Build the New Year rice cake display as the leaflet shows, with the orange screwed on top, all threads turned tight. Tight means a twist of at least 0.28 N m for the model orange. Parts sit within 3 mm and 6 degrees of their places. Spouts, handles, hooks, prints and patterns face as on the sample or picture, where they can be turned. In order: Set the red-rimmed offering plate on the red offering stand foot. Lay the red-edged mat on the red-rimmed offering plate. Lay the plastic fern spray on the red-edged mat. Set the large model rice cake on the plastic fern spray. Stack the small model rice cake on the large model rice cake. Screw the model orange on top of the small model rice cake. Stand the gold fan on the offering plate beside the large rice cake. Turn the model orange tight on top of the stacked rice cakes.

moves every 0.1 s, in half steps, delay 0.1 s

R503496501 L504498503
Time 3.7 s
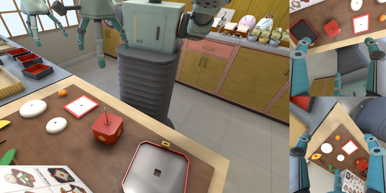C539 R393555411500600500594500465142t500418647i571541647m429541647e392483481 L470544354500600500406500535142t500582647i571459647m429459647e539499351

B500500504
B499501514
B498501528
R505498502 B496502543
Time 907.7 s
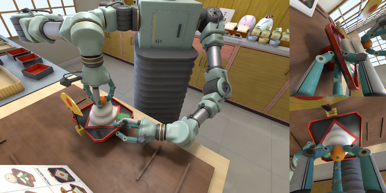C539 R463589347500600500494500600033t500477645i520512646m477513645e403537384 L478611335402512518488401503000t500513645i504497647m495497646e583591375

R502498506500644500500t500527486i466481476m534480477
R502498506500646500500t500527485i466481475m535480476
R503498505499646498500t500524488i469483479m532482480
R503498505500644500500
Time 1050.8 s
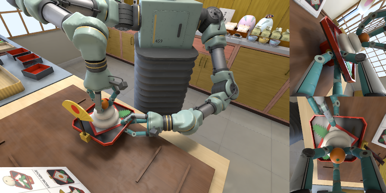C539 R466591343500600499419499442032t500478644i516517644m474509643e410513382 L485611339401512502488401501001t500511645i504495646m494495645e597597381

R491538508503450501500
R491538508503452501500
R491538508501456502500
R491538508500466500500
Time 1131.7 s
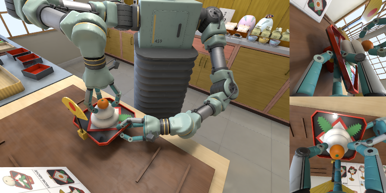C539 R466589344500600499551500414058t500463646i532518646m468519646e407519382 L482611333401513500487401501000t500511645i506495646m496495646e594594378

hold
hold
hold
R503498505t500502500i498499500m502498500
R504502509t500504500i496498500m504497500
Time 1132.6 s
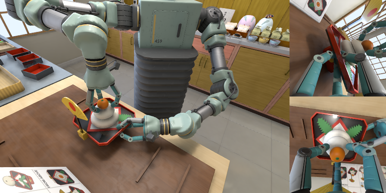C539 R466591345500600499551499414048t500468646i528516646m473516646e407520382 L482611333401513500487401501000t500511645i506495646m496495646e594594378

R502500503t500504500i496498500m504498500
Rt500504500i496498500m499500500
Rt500504500i496498500m499500500
Rt500504500i496498500
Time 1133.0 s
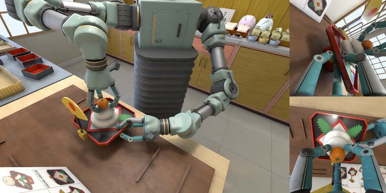C539 R466591345500600499551499414040t500473646i523514646m474515647e407520382 L482611333401513500487401501000t500511645i506495646m496495646e594594378

Rt500504500i496498500
Rt500500501i499499500m501499500
Rt500503499i495497498m506496498
Rt500505498i494496497m508495498
hold
Rt500506498i493496498m509495498
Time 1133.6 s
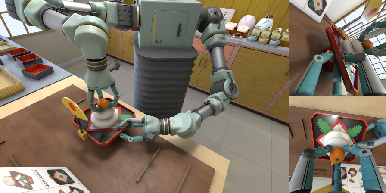C539 R466591345500600499551499414035t500475647i520512646m475514646e407520382 L482611333401513500487401501000t500511645i506495646m496495646e594594378

Rt500507497i492495497m510494497
Rt500508497i491495496m511494496
R501502502t500509497i490494496m512493496
R499508503t500510496i489494495m513493495
R498514504
R498520504503500501500
R498526504
R498530504
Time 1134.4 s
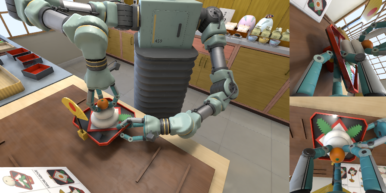C539 R466591345500600499551499414034t500476646i520511645m476514646e407520382 L482611333401513500487401501000t500511645i506495646m496495646e594594378

R498534504
R498536504
hold
hold
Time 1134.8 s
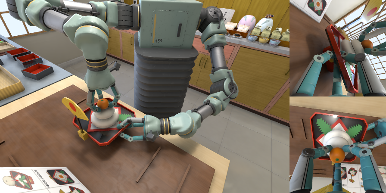C539 R466591345500600499551499414034t500475646i520511645m476514645e407521381 L482611333401513500487401501001t500511645i506495646m497495646e593594378

Rt500508498i491495498m509495498
Rt500506499i494497499m507496499
hold
R496536505
hold
R496540505
R496542505
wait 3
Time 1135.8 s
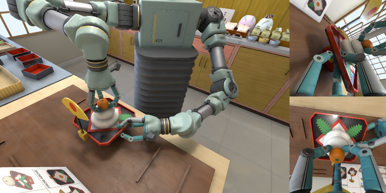C539 R466591345499600499551500414035t500475646i520511644m476514645e408521381 L482611334401513500487401501001t500510645i506494646m497494646e593594378

R496542505502502499500
R496542505502508499500
R496542505502516499500
R496542505502528499500 L497498499
R496542505503538498500
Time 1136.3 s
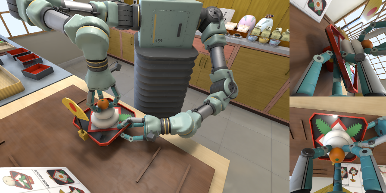C539 R466591344499600499548499412035t500474646i521510644m477515645e408521381 L482611333401513500487401501001t500510645i506494646m497494646e593594378

R496542505503544498500
R496542505503546498500
R496542505502548499500
R498542504502548499500
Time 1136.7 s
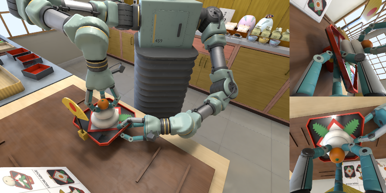C539 R466591344499600499527499404036t500474646i523507644m479518644e408520381 L482611333401512500488401501001t500510645i506494646m497494646e593594378

R498542504502548499500
R498542504503546498500
R498542504503540498500
R495542503502530499500
